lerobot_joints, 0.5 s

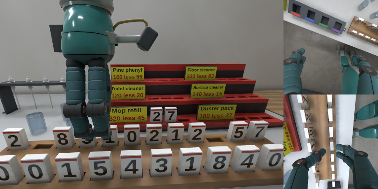R joints 112 45 -90 111 -75 74 103, 377 -36 116, -5 0 -100, -95 30 4, 25, tips 0 -21 146, 12 21 147, -12 21 147. L joints 135 96 -100 115 -61 96 -45, 361 321 295, 0 0 -100, 0 -100 0, 126, tips 0 75 145, 12 -74 147, -12 -74 147. Torso joints 471. Base. Head -21 18. Camera 195 -33 215, 89 -34 -31, -36 -93 0
{"right_j1.pos": 112.0, "right_j2.pos": 45.5, "right_j3.pos": -90.5, "right_j4.pos": 111.3, "right_j5.pos": -75.4, "right_j6.pos": 74.2, "right_j7.pos": 103.0, "right_grip.pos": 20, "right_thumb_x.pos": 0.0, "right_thumb_y.pos": -21.2, "right_thumb_z.pos": 145.6, "right_index_x.pos": 11.5, "right_index_y.pos": 20.6, "right_index_z.pos": 146.8, "right_middle_x.pos": -11.5, "right_middle_y.pos": 20.7, "right_middle_z.pos": 146.8, "left_j1.pos": 135.1, "left_j2.pos": 95.6, "left_j3.pos": -99.8, "left_j4.pos": 115.5, "left_j5.pos": -61.1, "left_j6.pos": 96.5, "left_j7.pos": -44.7, "left_grip.pos": 100, "left_thumb_x.pos": 0.0, "left_thumb_y.pos": 75.1, "left_thumb_z.pos": 145.4, "left_index_x.pos": 11.5, "left_index_y.pos": -74.1, "left_index_z.pos": 146.5, "left_middle_x.pos": -11.5, "left_middle_y.pos": -74.1, "left_middle_z.pos": 146.5, "t1.pos": 470.6, "forward.pos": 0.0, "left.pos": 0.0, "turn_left.pos": 0.0, "pan.pos": -21.0, "tilt.pos": 18.0}

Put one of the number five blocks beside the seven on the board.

{"right_j1.pos": 109.3, "right_j2.pos": 42.9, "right_j3.pos": -92.4, "right_j4.pos": 111.7, "right_j5.pos": -79.7, "right_j6.pos": 71.0, "right_j7.pos": 105.6, "right_grip.pos": 19, "right_thumb_x.pos": 0.0, "right_thumb_y.pos": -21.3, "right_thumb_z.pos": 145.6, "right_index_x.pos": 11.5, "right_index_y.pos": 19.9, "right_index_z.pos": 146.7, "right_middle_x.pos": -11.5, "right_middle_y.pos": 20.0, "right_middle_z.pos": 146.8, "left_j1.pos": 135.1, "left_j2.pos": 95.6, "left_j3.pos": -99.7, "left_j4.pos": 115.5, "left_j5.pos": -61.0, "left_j6.pos": 96.5, "left_j7.pos": -44.7, "left_grip.pos": 100, "left_thumb_x.pos": 0.0, "left_thumb_y.pos": 75.1, "left_thumb_z.pos": 145.4, "left_index_x.pos": 11.5, "left_index_y.pos": -74.1, "left_index_z.pos": 146.5, "left_middle_x.pos": -11.5, "left_middle_y.pos": -74.1, "left_middle_z.pos": 146.5, "t1.pos": 470.6, "forward.pos": -0.1, "left.pos": 0.0, "turn_left.pos": 0.0, "pan.pos": -21.0, "tilt.pos": 18.0}
